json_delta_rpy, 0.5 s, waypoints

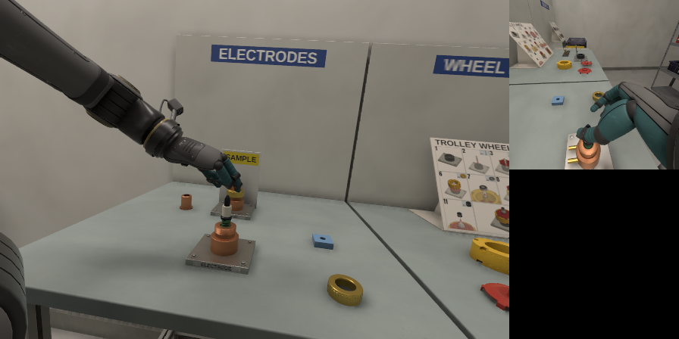R 362 -116 987, 59 -35 -73, -48 -88 4, 21, tips 13 16 105, 12 63 105, 5 37 62. Base. Camera -30 -207 1087, 98 11 -17, 12 -99 9

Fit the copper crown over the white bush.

{"arm": {"position": {"x": -0.6, "y": -0.4, "z": 13.1}, "rotation": {"roll": 1.1, "pitch": 1.1, "yaw": 3.0}, "thumb": {"thumb_x": 0.0, "thumb_y": -0.3, "thumb_z": 0.0}, "index": {"index_x": -0.1, "index_y": 0.1, "index_z": -0.1}, "middle": {"middle_x": 0.0, "middle_y": -1.0, "middle_z": 0.8}}, "base": {"forward": 0.1, "left": 0.1, "turn_left": 0.0}}
